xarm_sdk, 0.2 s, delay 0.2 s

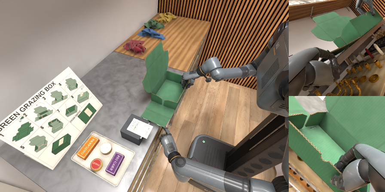R 431 -89 858, 1 -1 -100, 99 14 1, 0, tips 17 40 123, 24 55 124, 6 52 124, -13 49 121. L 434 264 761, 48 -44 -76, -55 52 -65, 0, tips 35 -77 94, 29 -110 121, 6 -41 64, -13 -37 60. Base. Camera 356 658 1555, 30 -59 -75, -89 -45 -1
right.set_servo_cartesian([431.4, -89.5, 857.9, 179.5, 0.4, 98.3])
right.set_gripper_position(0)
right.move_thumb(16.8, 40.3, 123.0)
right.move_index(24.2, 55.0, 124.4)
right.move_middle(5.6, 52.4, 124.4)
right.move_ring(-12.8, 49.4, 120.8)
left.set_servo_cartesian([433.7, 263.5, 760.6, -139.2, 0.0, -132.9])
left.set_gripper_position(0)
left.move_thumb(35.2, -77.4, 94.4)
left.move_index(29.5, -109.8, 120.8)
left.move_middle(5.6, -40.7, 64.3)
left.move_ring(-13.0, -37.4, 59.6)
base.move(0.0, 0.0, 0.0)

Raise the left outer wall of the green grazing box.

right.set_servo_cartesian([431.4, -89.3, 857.8, 179.6, 0.4, 98.3])
right.set_gripper_position(2)
right.move_thumb(20.8, 69.5, 108.9)
right.move_index(23.2, 37.0, 116.2)
right.move_middle(5.6, 43.5, 119.1)
right.move_ring(-12.9, 45.8, 119.1)
left.set_servo_cartesian([440.7, 255.2, 827.6, -144.1, -0.1, -142.8])
left.move_thumb(35.2, -77.4, 94.3)
left.move_index(29.5, -109.5, 120.7)
left.move_middle(5.6, -40.7, 64.2)
left.move_ring(-12.8, -37.4, 59.5)
